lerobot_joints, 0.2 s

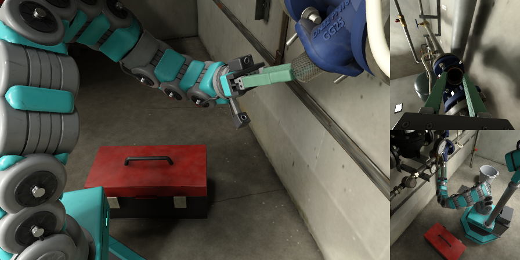R joints -33 11 -25 31 123 -30 -37, 520 30 699, 41 -78 48, 89 45 -4, 36. Torso joints 100. Camera 292 -358 926, 13 77 -62, 98 -20 -4
{"j1.pos": -33.2, "j2.pos": 10.5, "j3.pos": -25.4, "j4.pos": 30.9, "j5.pos": 123.3, "j6.pos": -30.3, "j7.pos": -36.6, "grip.pos": 45, "t1.pos": 100.0}

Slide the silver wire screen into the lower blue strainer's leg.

{"j1.pos": -32.8, "j2.pos": 10.4, "j3.pos": -25.1, "j4.pos": 30.8, "j5.pos": 122.9, "j6.pos": -30.5, "j7.pos": -37.2, "grip.pos": 0, "t1.pos": 100.1}
